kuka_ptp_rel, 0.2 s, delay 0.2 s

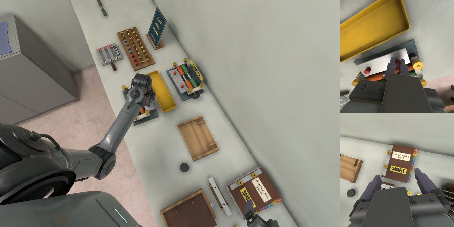R joints -34 -7 24 135 -43 -61 24, 330 -300 201, 57 0 -82, 0 -100 0, 94. L joints 0 1 18 92 11 -93 -87, 408 384 75, -1 0 -100, -85 -53 1, 15. Torso joints 595. Base. Head 42 69. Camera 202 37 902, 27 24 -93, 66 -75 0

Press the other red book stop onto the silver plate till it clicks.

R: PTP_REL {A1 -0.05, A2 -0.02, A3 -0.07, A4 -0.04, A5 0.18, A6 0.03, A7 -0.16}
L: PTP_REL {A1 -0.13, A2 0.22, A3 -0.24, A4 1.29, A5 -0.01, A6 -1.25, A7 0.26}
L: GRIP(0.0)
